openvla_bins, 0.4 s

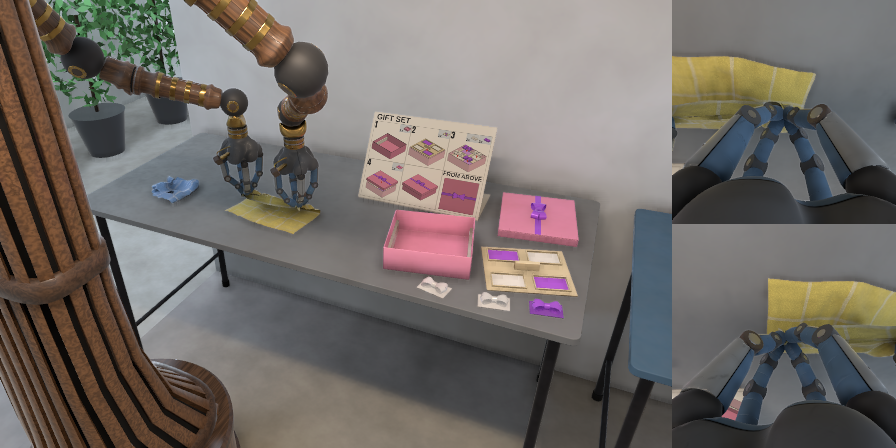R -115 -71 1644, 3 86 52, -31 -49 82, 1, tips 0 -8 179, 16 0 178, 1 13 179, -13 1 179. L -290 -113 1724, 3 85 52, -95 18 -25, 0, tips 0 10 178, 11 -1 179, 1 -10 179, -10 1 179. Base. Camera 858, -3 -86 -52

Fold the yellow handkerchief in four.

107 155 113 129 140 137 0 128 128 128 128 128 128 128 128 128 128 128 128 112 153 122 128 140 135 0 128 128 128 128 128 128 128 128 128 128 128 128 128 128 128
